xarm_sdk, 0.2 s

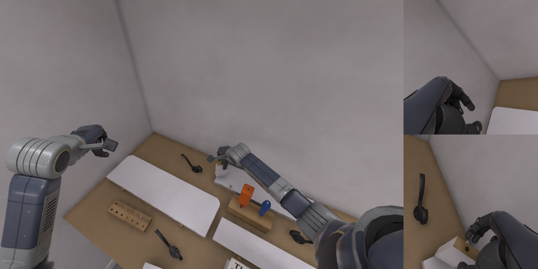R 581 -217 998, -1 0 -100, 100 -1 -1, 40, tips 15 19 124, 23 74 126, 6 74 125, -10 41 66, -22 39 59. L 516 212 1287, 26 -1 -97, -97 0 -26, 10, tips 15 -29 125, 16 -64 125, 6 -44 74, -10 -41 66, -21 -39 59. Base. Camera 114 -16 1706, 69 -14 -71, -20 -98 0
right.set_servo_cartesian([581.0, -216.7, 998.4, -179.7, 0.3, 89.5])
right.set_gripper_position(351)
right.move_thumb(14.8, 19.3, 124.0)
right.move_index(23.3, 73.8, 125.7)
right.move_middle(6.3, 74.2, 125.0)
right.move_ring(-9.8, 40.6, 66.0)
right.move_little(-21.6, 39.5, 59.1)
left.set_servo_cartesian([516.3, 211.9, 1287.3, -165.1, -0.3, -90.1])
left.set_gripper_position(84)
left.move_thumb(15.2, -29.5, 124.6)
left.move_index(15.5, -64.4, 125.4)
left.move_middle(6.4, -43.5, 74.1)
left.move_ring(-9.6, -40.7, 65.6)
left.move_little(-21.0, -39.2, 59.2)
base.move(0.0, 0.0, 0.0)

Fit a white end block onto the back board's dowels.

right.set_servo_cartesian([581.4, -216.5, 986.6, -179.8, 0.3, 89.2])
right.set_gripper_position(356)
right.move_thumb(14.9, 19.4, 124.0)
right.move_index(23.3, 73.9, 125.7)
right.move_middle(6.3, 74.3, 125.0)
right.move_ring(-9.8, 40.5, 65.8)
right.move_little(-21.4, 39.5, 58.8)
left.set_servo_cartesian([516.5, 211.9, 1287.2, -165.1, -0.3, -90.1])
left.set_gripper_position(85)
left.move_thumb(15.9, -29.3, 124.6)
left.move_index(15.4, -64.3, 125.3)
left.move_middle(6.4, -43.6, 73.9)
left.move_ring(-9.6, -40.4, 64.8)
left.move_little(-21.6, -39.6, 58.9)
base.move(-0.1, 0.1, 0.0)
